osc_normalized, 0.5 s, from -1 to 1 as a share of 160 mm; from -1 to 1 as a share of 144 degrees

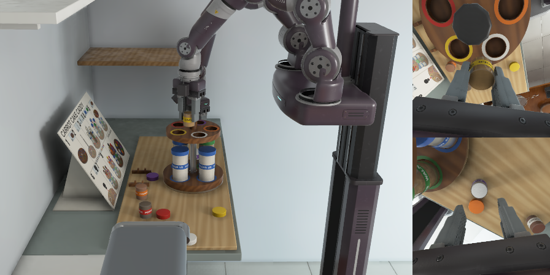R 413 -172 141, 0 1 -100, 70 -72 0, 52. L 439 62 272, 0 3 -100, -86 51 1, 37. Base. Camera 436 1548 798, -3 -93 -37, -100 3 1

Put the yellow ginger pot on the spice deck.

[0.003, 0.031, -0.245, 0.000, 0.000, -0.003, -0.11, 0.188, -0.169, -0.039, -0.009, 0.004, 0.000, 0.44, 0.000, 0.000, 0.000]
